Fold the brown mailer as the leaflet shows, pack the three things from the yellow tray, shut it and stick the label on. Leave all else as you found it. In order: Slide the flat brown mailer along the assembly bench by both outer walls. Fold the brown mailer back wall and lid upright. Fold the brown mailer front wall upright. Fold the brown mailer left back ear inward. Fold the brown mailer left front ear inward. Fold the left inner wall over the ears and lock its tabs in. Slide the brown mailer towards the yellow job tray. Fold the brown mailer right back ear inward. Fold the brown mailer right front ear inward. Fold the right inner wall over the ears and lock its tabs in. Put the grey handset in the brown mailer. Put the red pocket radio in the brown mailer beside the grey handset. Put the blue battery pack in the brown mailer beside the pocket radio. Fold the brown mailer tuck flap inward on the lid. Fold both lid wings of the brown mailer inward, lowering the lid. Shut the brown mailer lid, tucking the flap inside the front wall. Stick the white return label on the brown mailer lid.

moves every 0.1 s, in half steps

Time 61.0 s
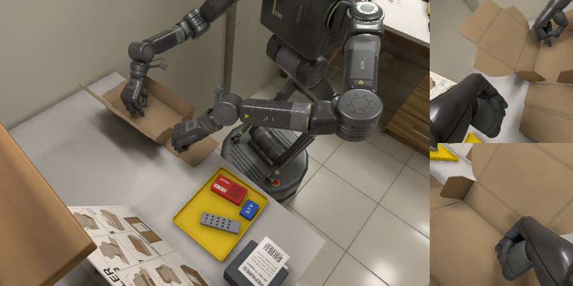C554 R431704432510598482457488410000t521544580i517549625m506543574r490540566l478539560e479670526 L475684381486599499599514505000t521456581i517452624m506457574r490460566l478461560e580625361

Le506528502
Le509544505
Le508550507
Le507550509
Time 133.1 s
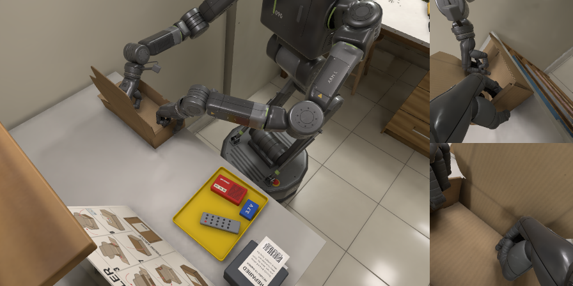C554 R423704430508598481449488415000t521544580i517550625m506544575r490540566l478539560e477667521 L461698409483597483573501432017t515469625i524437626m506437625r490459570l479461559e560652380

L499506497r500499504
Ri499508502 L499502497i499502499
Lm500502499r500500502
hold
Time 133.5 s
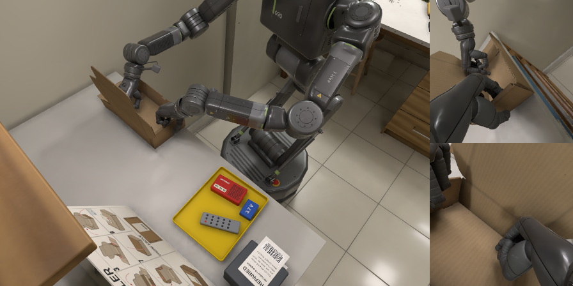C554 R423704430509598481449488415000t521544580i517549625m506544575r490540566l478539560e477667522 L461697409484597483573500432017t515469625i524437626m506437625r490459572l479461559e559652380

Ri498508501 Lr500501500
Li500502499
Lr500500499
Ri498509502
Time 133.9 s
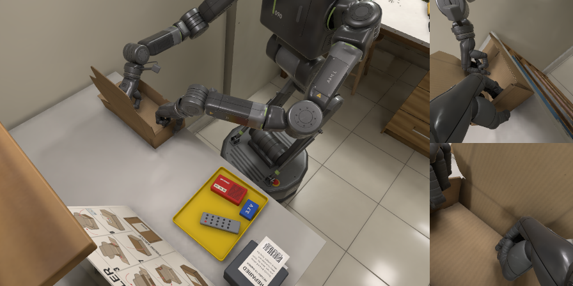C554 R423704430509598481449488415000t521544580i517549625m506544575r490540566l478539560e477667522 L461698409484597484573500432016t515469625i524438625m506438625r490460571l479461559e559652380

R502522505503500499500 L502506501497500501500t500494500i500501500m499500500r500499496
R502522505499500502500 L504510506491500507500i500500501m500499500r500500496
R504522506496500505500 L507510509488502510500t500494500i500499500
R504522506496500505500 L505508508t500494500i500500499
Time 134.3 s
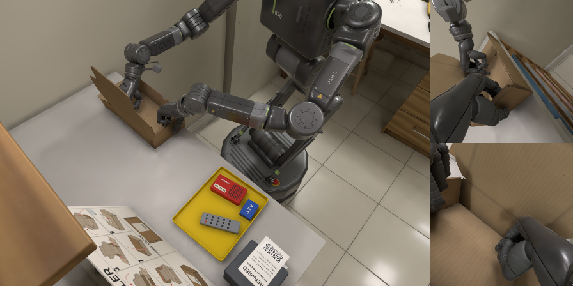C554 R423704430506597478449484415000t521544580i517549625m506544575r490540566l478539560e478668523 L461698410480596479573500431013t515464625i524437626m506437625r490460566l479461559e561653380

R504522506496500505500i498510502 Lt501495498i500505498m500502499
R502522505495500507500 Lt503482493i498512497m499509497r500500498l500500498
R502520505496500505500i498510502 Lt504470485i497518494m499515494r500500497l501500497
Lt505466481i497518493m499515493r500500497
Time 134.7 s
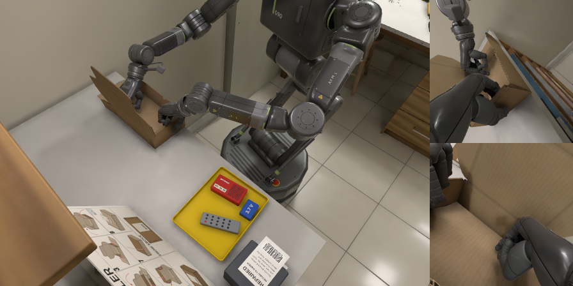C554 R423705430501596474450478416000t521544580i517549625m506544575r490540566l478539560e480671526 L462699410479595477572499431006t514462624i523441625m506441624r490459565l478461558e561653380

R501520503 L499502502t505466482i498515494m500511494r500500497l501499497
Ri498511502 Lr500500497
Lt506468483l500500498
Lr500500497l500500498
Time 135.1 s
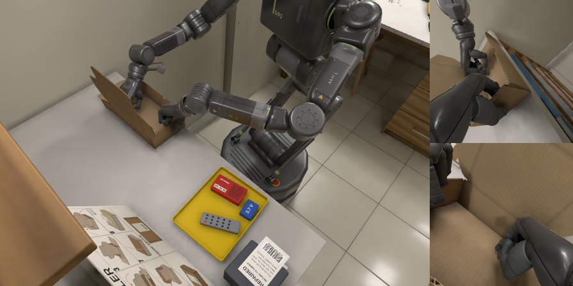C554 R423705430501596473450477416000t521544580i517549625m506544575r490540566l478539560e480671526 L462699410479595477573499431003t515460623i524442625m507442623r490460560l479460554e561653380

hold
L499504502503500499500t504473486i498513495m499509496r500499497l500499498
L497510501506500496500t503477489i498511496m499507497l500499498
Ri498512502 L496518499507500492500t503479491i498509497m499506498r500499498
L497524497508500490500t503481492i498508497m499505498r500499498l500499499
